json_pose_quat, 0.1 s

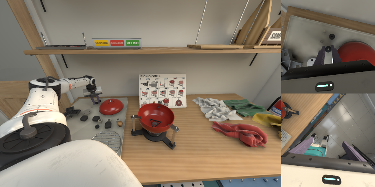R 336 -161 1258, 0 0 -100, 0 -100 0, 128. L 269 854 892, 9 33 -94, 97 -26 0, 26. Base. Head 50 30. Camera 128 70 1382, 56 66 -50, 77 -64 0
{"right": {"position": [0.336, -0.161, 1.258], "rotation": [0.000, 1.000, 0.000, 0.000], "gripper": 0.128}, "left": {"position": [0.269, 0.854, 0.892], "rotation": [0.104, -0.781, -0.601, -0.136], "gripper": 0.026}, "base": [0.000, 0.000, 0.000], "head": [0.873, 0.522]}

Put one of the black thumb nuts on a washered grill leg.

{"left": {"position": [0.278, 0.841, 0.934], "rotation": [0.107, -0.770, -0.614, -0.134], "gripper": 0.014}}
